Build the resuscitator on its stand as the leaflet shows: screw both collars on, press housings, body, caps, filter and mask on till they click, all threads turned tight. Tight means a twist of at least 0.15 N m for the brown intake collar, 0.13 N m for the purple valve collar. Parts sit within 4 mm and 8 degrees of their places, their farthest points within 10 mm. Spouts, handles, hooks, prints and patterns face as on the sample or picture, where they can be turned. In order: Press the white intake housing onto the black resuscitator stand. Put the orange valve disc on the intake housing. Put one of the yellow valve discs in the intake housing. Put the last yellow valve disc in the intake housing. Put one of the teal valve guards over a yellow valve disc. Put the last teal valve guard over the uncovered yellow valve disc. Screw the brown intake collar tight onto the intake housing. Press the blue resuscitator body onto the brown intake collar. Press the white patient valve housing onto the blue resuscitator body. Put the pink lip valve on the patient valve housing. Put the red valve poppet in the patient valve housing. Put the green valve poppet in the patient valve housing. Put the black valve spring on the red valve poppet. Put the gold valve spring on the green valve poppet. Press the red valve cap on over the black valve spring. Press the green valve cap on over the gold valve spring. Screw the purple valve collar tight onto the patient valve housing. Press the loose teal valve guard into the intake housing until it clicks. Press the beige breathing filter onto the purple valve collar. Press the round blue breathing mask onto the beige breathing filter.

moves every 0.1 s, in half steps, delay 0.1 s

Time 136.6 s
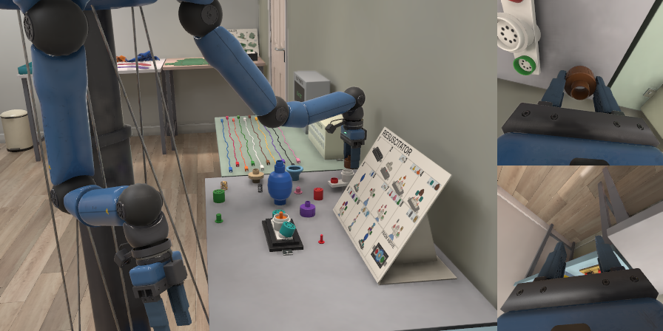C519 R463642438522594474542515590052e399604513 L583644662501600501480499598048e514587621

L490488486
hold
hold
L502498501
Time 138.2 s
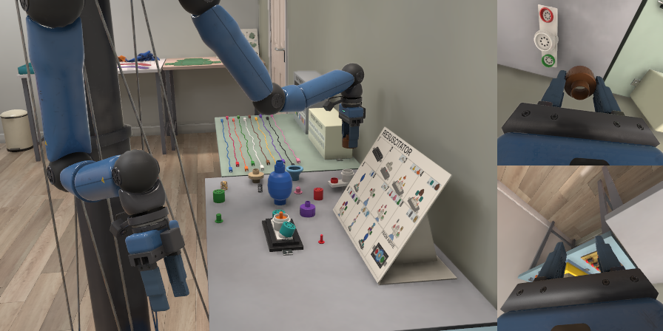C519 R463625438522594474542515590052e399590513 L581624659500600500480500598048e512575619

R500460500e500460500 L500460500e500460500
R500460500e500460500 L500460500e500460500
R500468500e499460502 L500468500e500460500
R500482500e498468503 L500482500e500470500
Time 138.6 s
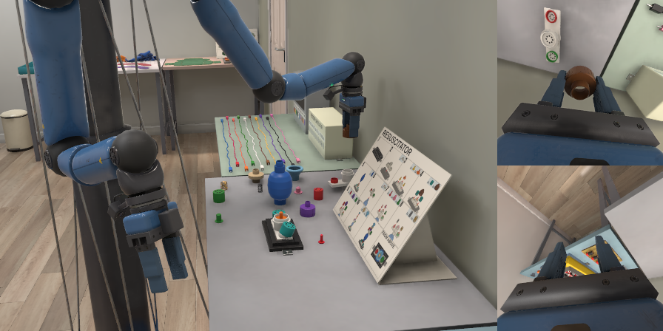C519 R463616438522594474542515590052e399581513 L581615659500600500480500598048e512566619

hold
hold
hold
hold
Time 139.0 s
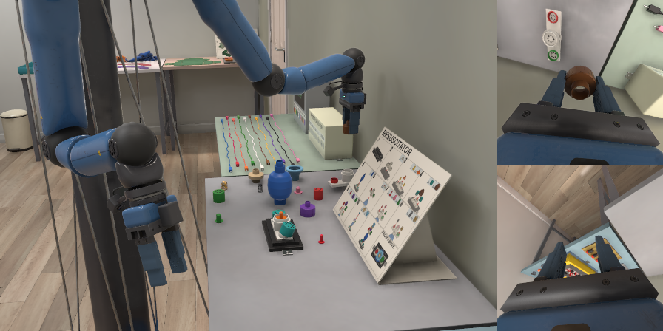C519 R463614438522594474542515590052e399577513 L581613659500600500480500598048e511562619

hold
B499500505
B499500518
B499500535
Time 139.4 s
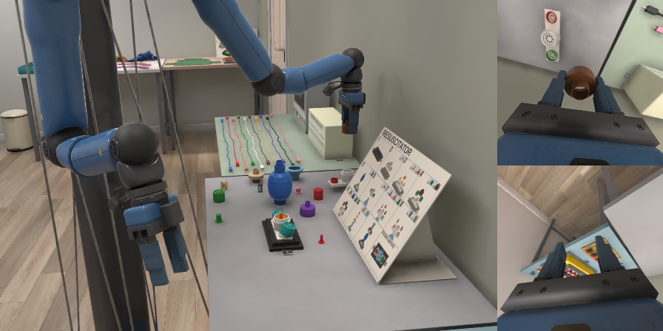C519 R464614438523594474541515590052e399577513 L579613660500600501479499598048e511562619

B499500550
B498500558
B498499561
B498499556
